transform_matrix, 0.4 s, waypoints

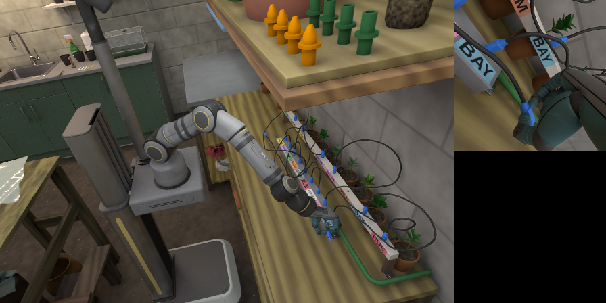R 539 -384 59, 7 -35 -94, 98 -17 14, 2, tips 16 27 91, 15 49 92, 6 36 55. Base. Camera 238 -866 814, 5 80 -60, 98 -16 -13
matrix: 0.210 0.975 0.071 0.539 0.922 -0.173 -0.346 -0.384 -0.325 0.138 -0.936 0.059; gripper: 0.002; thumb: 0.016 0.027 0.091; index: 0.015 0.049 0.092; middle: 0.006 0.036 0.055
base: 0.000 0.000 0.000

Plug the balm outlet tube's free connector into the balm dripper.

matrix: 0.393 0.895 0.210 0.550 0.919 -0.379 -0.107 -0.363 -0.016 0.235 -0.972 0.106; gripper: 0.000; thumb: 0.017 0.046 0.079; index: 0.019 0.031 0.079; middle: 0.006 0.037 0.053
